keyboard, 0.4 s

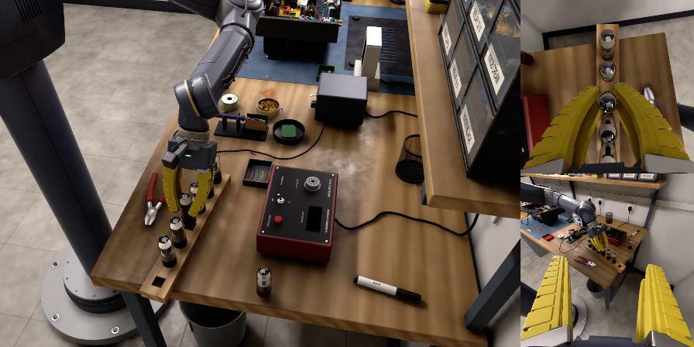R -483 453 418, 85 36 38, 37 11 -92, 110. L -160 720 592, -15 87 -46, -97 -4 24, 21. Camera 1609, 0 72 70, 100 0 0

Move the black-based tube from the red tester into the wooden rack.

L> f10 x21
